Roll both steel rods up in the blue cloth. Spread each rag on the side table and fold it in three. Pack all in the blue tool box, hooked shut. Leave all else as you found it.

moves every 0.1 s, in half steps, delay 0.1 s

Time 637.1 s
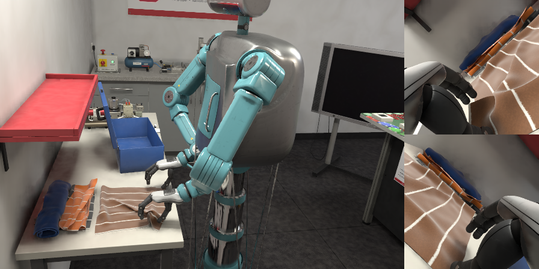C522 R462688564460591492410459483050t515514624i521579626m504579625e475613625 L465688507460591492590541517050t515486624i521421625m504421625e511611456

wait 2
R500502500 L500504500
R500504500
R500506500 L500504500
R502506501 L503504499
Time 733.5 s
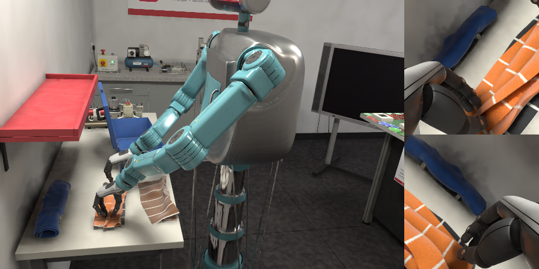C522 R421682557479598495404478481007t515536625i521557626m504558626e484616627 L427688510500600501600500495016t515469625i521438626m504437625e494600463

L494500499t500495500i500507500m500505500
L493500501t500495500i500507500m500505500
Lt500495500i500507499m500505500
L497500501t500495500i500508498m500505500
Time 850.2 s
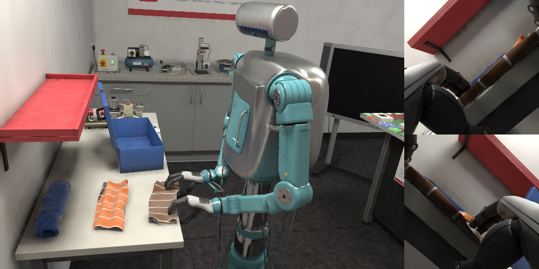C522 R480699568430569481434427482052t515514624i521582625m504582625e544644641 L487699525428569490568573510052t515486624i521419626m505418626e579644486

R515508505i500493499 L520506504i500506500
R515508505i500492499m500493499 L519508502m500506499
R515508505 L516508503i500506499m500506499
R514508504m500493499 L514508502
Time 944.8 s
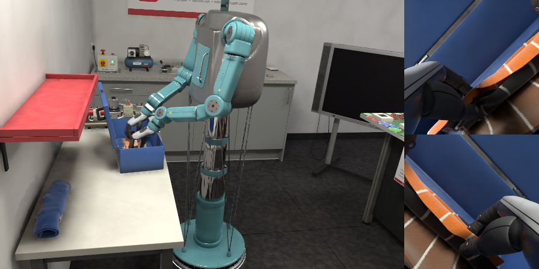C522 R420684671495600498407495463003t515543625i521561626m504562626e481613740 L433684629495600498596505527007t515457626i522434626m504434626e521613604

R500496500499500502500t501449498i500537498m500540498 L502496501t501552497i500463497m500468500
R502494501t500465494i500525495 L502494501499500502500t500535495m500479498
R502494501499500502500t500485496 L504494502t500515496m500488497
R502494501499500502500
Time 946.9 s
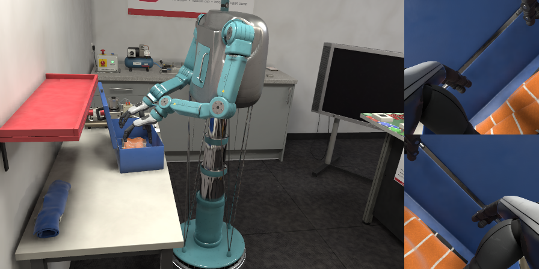C522 R418667670484599494408483463096t515488623i521606624m504606625e483612746 L432667628484599495595517526096t515512623i521394624m504393625e526613600

hold
hold
hold
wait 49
R500496500t500509501i500491501m500495500 L501502494501500503500t500490501i500509501m500505500
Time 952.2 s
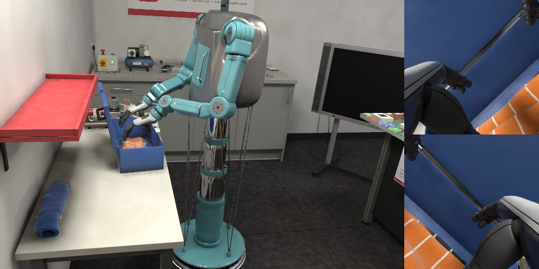C522 R418667670484599494408483464096t515488623i521606624m504606625e483612746 L432667628484599495595517526096t515512623i521394624m504393625e526613600

R500492500499500502500 L499504488499500506500
R498488499499498502500t500507501i500493501m500495500 L497510481499498506500t500491501i500508501m500506500
R498482499m500495500 L495514481500498504500t500493500i500506500m500506500
R496476500500496500500m500495500 L492518479498500504500t500493500i500506500m500506500
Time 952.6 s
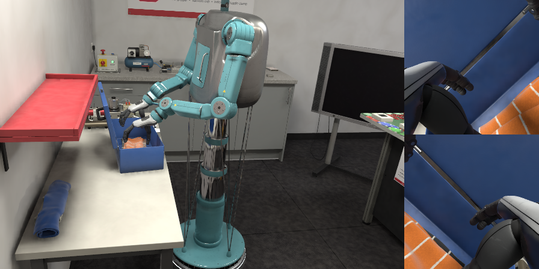C522 R418665670483598493409482463088t515496624i521597625m504601625e483612746 L431668625481598495594520527086t515503624i521403625m504399625e527613599

R495472498500494500500m500497500 L490522478498500504500t500493500i500505500m500506500
R495470498 L489526480498500504500t500493500i500505500m500505500
R496468498499496502500 L488526484t500493500i500506500m500505500
R496470500499494502500 L489528486501500498500t500494500m500505500
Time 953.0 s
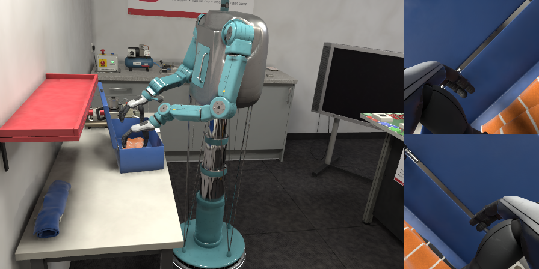C522 R417660670483598493410482460085t515497624i521597625m504597625e481611748 L429673622478597494594522527073t515495624i521409625m504405625e527613599

R496472500 L490528489502500496500t500495500i500505500m500505500
R496474498500496500500 L490530493502500495500t500495500i500505500m500505500
R496478498 L493530497502500495500i500505500m500505500
R496484498500498500500 L498526499501500494500t500496500i500505500m500505500
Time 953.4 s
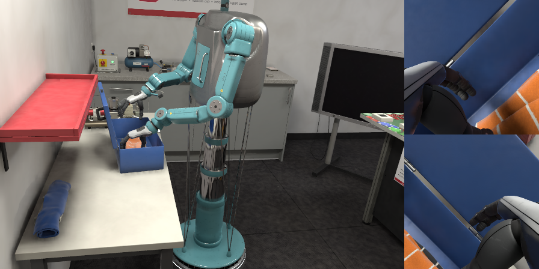C522 R416653670483598492412481457085t515497624i521597625m504597625e479610750 L427680619481598495594519527058t515488624i521417625m504412625e523613600

R497490501500498500500 L504520502501500494500t500497500i500505500m500505500e488498497
L510512502503500493500t500496500i500505500m500505500e494498493
R500498500 L514506502503500493500i500505500m500505500e503498493
L519504506502500490500t500497500i500505500m500505500
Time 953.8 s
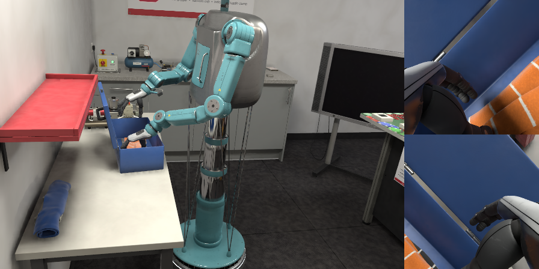C522 R415651670483598492412481456085t515497624i521597625m504597625e477609751 L428683619486599496595514527048t515484624i521423625m504418625e521612600

L523504508502500490500t500497500i500505500m500505500
L525502509503500488500t500497500i500505500m500505500
L525502509503500488500t500497500i500505500m500505500
L525502509503500488500t500497500i500505500m500505500
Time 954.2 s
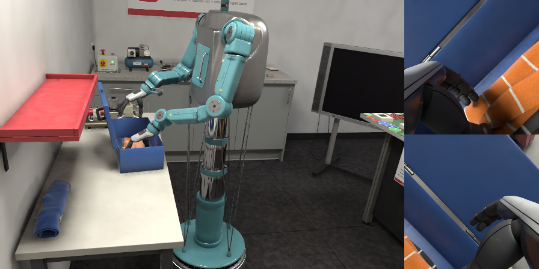C522 R415651670483598492412481456085t515497624i521597625m504597625e477609750 L433684621494600498596507527039t515480624i521429625m504424625e522612599

L523502508503500488500t500497500i500505500m500505500
L519500506502500490500t500497500i500505500m500505500
L513494506502500495500t500497500i500505500m500505500
L507484503t500497500i500505500m500505500
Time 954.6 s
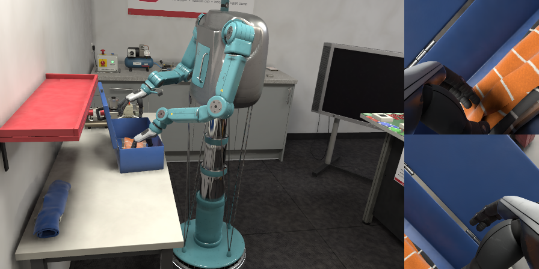C522 R415651670483598492412481456085t515497624i521597625m504597625e477609750 L438684623501600500596499527029t515477624i521435625m504430625e524612598

L502474501t500496500i500505500m500505500
L499462502498500505500t500496500i500505500m500505500
L496452505497500512500t500496500i500505500m500505500
L490448507495500515500t500496500i500505500m500505500
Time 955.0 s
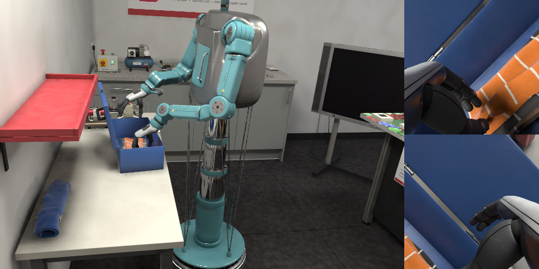C522 R415651670483598492412481456085t515497624i521597625m504597625e477609750 L438677623498600500596502527019t515473624i521441625m504436625e526612597

L488450508495500515500t500496500i500505500m500505500e505500493
L485458509496500514500t500496500i500506500m500505500
L488468508498500510500t500496500i500505500m500505500
L492482503498500505500t500496500m500505500
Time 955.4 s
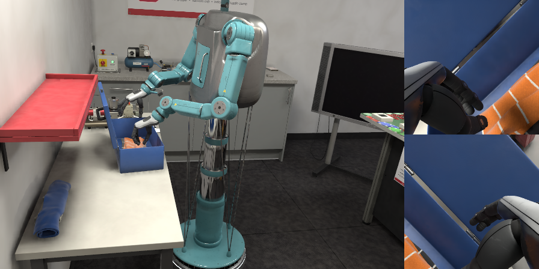C522 R415651670483598492412481456085t515497624i521597625m504597625e477609750 L435668625488599497595512527009t516469624i521447626m504442625e527612596

L497494501t499496500m500505500
Lt499496500m500505500
Lt500496500
Rt500498500i500502500m500502500 L500498500t500499500i500493500m500494500
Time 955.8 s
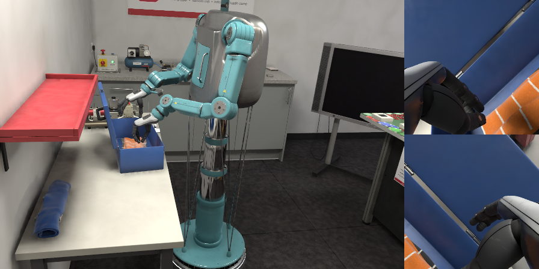C522 R415651670483598492412481456085t515497624i521597625m504597625e477609750 L435666625487599496595514527000t515464624i521450626m504448625e527613596

R505492498t500497500i500503500m500503500 L502488501499502502500t500506500i500487500m500488500
R512484499497500501500t500497500i500503500 L502476501500502504500t500513500i500482500m500486500
R522476499e504498511 L504460502499502506500t500517500i500481500m500486500
R528470501498500504500 L505448502498504505500t500519500i500481500m500485500
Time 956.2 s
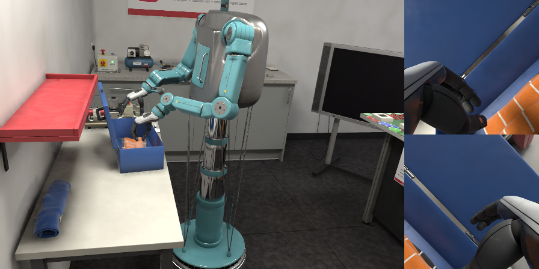C522 R417649669482598491412480456092t515494624i521600625m504600625e478609751 L435663625485599496595516526020t515471624i521436626m504437625e528612595

R533464499498500505500 L509440504497506507500t500519500i500482500m500484500
R538464499498500504500 L513436506499504508500t500519500i500482500m500482501
R539466500498500505500 L520436504499504508500t500519500i500482500m500480500
R541466501498500505500 L527438503498504510500t500516500i500484500m500480500e519494478
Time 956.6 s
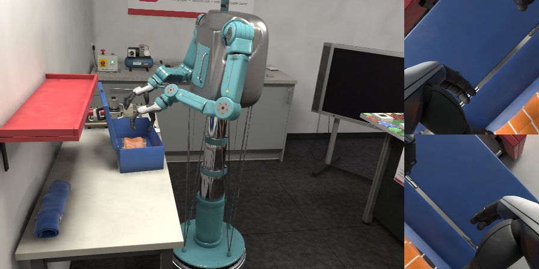C522 R423642669480597489413477457092t515493624i521600625m504600625e481610753 L437651626480598495595521523058t515491625i521416626m504420626e531612592

R545468502498500505500 L538442504498504510500
R542470503497500507500 L545446502499504508500
R538476504 L545454502498504505500
R531484503498500504500 L539466502498504505500
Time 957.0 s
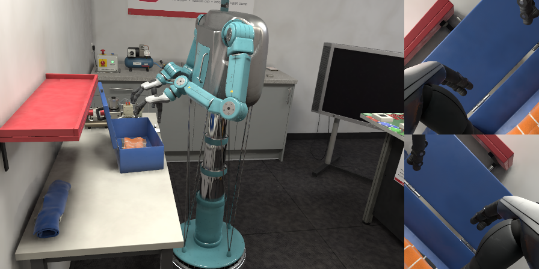C522 R433635670474596487414471457092t515493624i521600625m504600625e486611755 L445637627472596495594528519092t515507624i521399626m504400626e536611588

R522488501498500504500 L528478501
R514492502 L520486500499502502500
L511492500
R502500501
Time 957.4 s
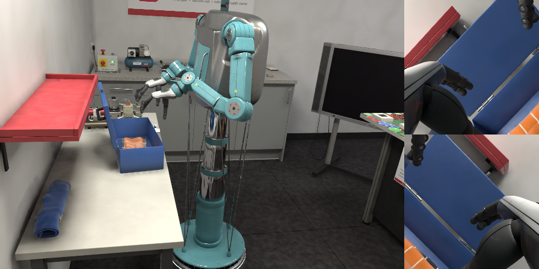C522 R437632670473595486415469458092t515493624i521600625m504600625e490611756 L451633627470595494594531517092t515507624i521399626m504400626e542609586

hold
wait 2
R501500498
hold
R501500498
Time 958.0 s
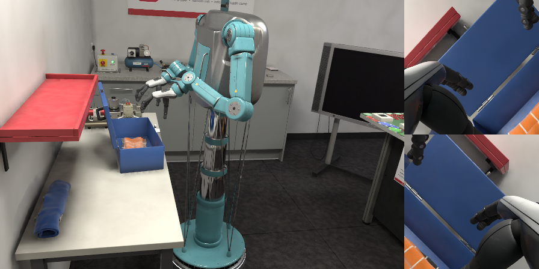C522 R437632670473595486415469458092t515493624i521600625m504600625e490611756 L451633627470595494594531517092t515507624i521399626m504400626e542609585

hold
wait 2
B500502500
B501507499
B503515498
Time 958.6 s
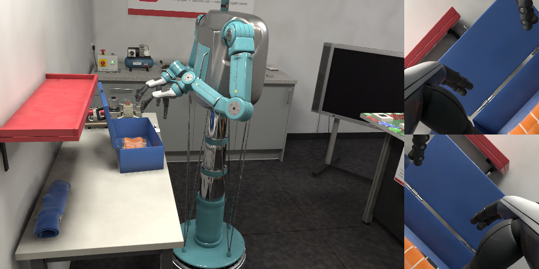C522 R437632670473595486415469458092t515493624i521600625m504600625e490611756 L451633627470595494594531517092t515507624i521399626m504400626e542609585

B504524497
B505532497
B506539496
B507545495
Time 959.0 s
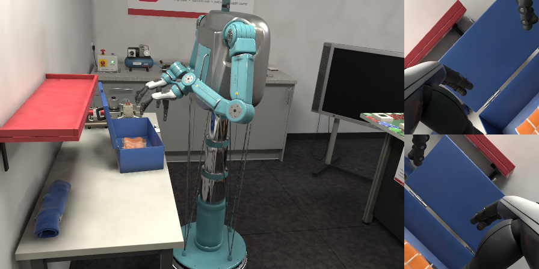C522 R439633661473595486414469458092t515493624i521600625m504600625e492611747 L451633618470595494594531516092t515507624i521399626m504400626e542609576

B508551494
B509557494
B510561494
B511564493
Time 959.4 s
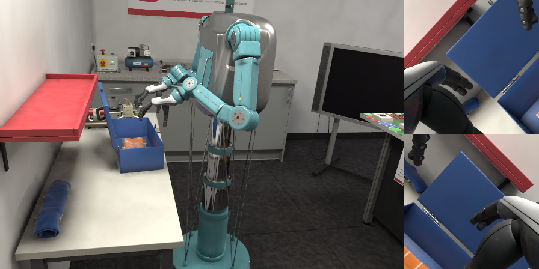C522 R441633640472595487414469460092t515493624i521600625m504600625e496611725 L453632597470595495594531515092t515507624i521399626m504400626e544609553

B511566493
B511568493
B511569492
B511569492
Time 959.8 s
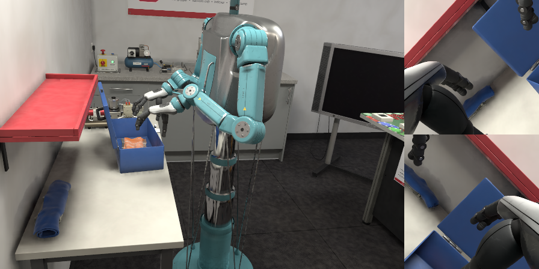C522 R444633613472595487413469462092t515493624i521600625m504600625e501611697 L455633569470595496594531513092t515507624i521399626m504400626e545609524

B511568493
B511565493
B510562493
B509558494
